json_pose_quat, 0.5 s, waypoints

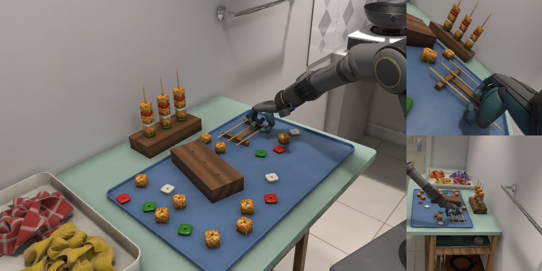R 608 29 21, 12 17 -98, 95 26 16, 9, tips 15 24 91, 14 55 91, 5 37 62. Base. Camera -141 634 578, 75 -42 -51, -51 -86 -5
{"arm": {"position": [0.608, 0.029, 0.021], "rotation": [0.004, -0.600, -0.793, -0.103], "gripper": 0.009, "thumb": [0.015, 0.024, 0.091], "index": [0.014, 0.055, 0.091], "middle": [0.005, 0.037, 0.062]}, "base": [0.000, 0.000, 0.000]}

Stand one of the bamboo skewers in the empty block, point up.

{"arm": {"position": [0.608, 0.029, 0.015], "rotation": [0.005, -0.598, -0.794, -0.104], "gripper": 0.005, "thumb": [0.015, 0.028, 0.091], "index": [0.015, 0.052, 0.091], "middle": [0.005, 0.037, 0.063]}}
